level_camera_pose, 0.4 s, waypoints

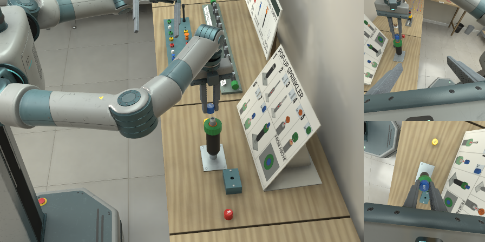R 36 1041 1198, 0 100 1, 97 0 24, 26. L -131 907 1444, -3 58 -82, -93 -31 -19, 128. Camera 1258, -3 67 74, 100 5 0
R509760549500600501597500524026 L467727611497558418407469481128

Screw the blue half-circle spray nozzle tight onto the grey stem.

R511761545500600500595500531018
